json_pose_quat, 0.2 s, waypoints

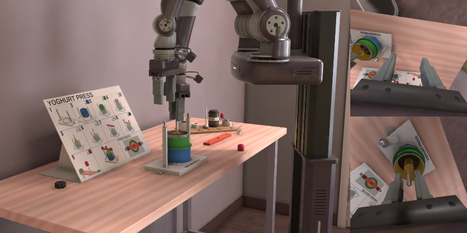R 351 40 178, 1 1 -100, -60 80 0, 28. L 386 247 277, 0 0 -100, 54 84 0, 54. Base. Camera 333 1658 506, 1 -98 -20, -100 -1 0
{"right": {"position": [0.351, 0.040, 0.178], "rotation": [0.003, -0.318, 0.948, 0.002], "gripper": 0.028}, "left": {"position": [0.386, 0.247, 0.277], "rotation": [0.001, 0.283, 0.959, 0.001], "gripper": 0.054}, "base": [0.000, 0.000, 0.000]}

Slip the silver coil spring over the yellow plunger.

{"right": {"position": [0.352, -0.010, 0.238], "rotation": [0.001, -0.322, 0.947, -0.001]}, "base": [0.001, 0.000, 0.000]}
